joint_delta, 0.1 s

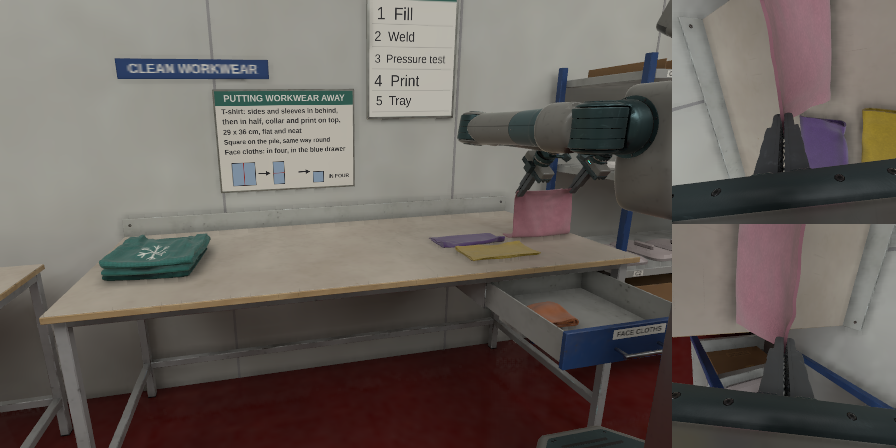R joints 85 53 -93 114 49 -69 -21, 706 -284 996, 61 0 -79, 79 0 61, 3. L joints 90 11 -99 99 51 -82 4, 704 -43 996, 61 0 -79, -79 -1 -61, 3. Torso joints 744. Base. Camera -725 997 1285, 95 -19 -24, -20 -98 -2

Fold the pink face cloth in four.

R461521491552430501550501 L475500481549456478553501 B500500500
